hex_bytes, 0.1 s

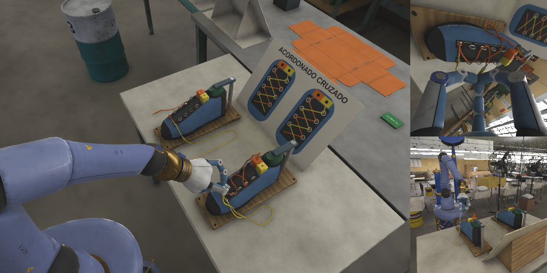R 55 692 363, 71 70 12, 69 -72 10, 1, tips 0 -11 133, 9 5 133, -3 2 133. Base. Camera 856, 0 79 61, 100 0 0

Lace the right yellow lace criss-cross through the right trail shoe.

7EE7A187D800800800FF7800800800800800800800800800800800800
